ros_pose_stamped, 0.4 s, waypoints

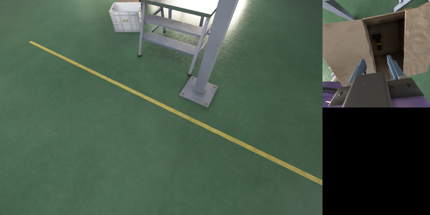R 485 37 797, 9 -6 -99, 81 -58 11, 62. Base. Camera 4478 207 1442, -53 2 -85, 7 100 -3
pose: {position: {x: 0.4854, y: 0.0372, z: 0.7966}, orientation: {x: 0.888, y: 0.458, z: 0.026, w: 0.046}}
gripper: {position: 0.0621}
base: {forward: 0.0000, left: 0.0000, turn_left: 0.000}

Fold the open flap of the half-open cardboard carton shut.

pose: {position: {x: 0.4226, y: 0.0946, z: 0.8053}, orientation: {x: 0.881, y: 0.451, z: 0.065, w: 0.127}}
base: {forward: 0.0000, left: 0.0001, turn_left: 0.000}
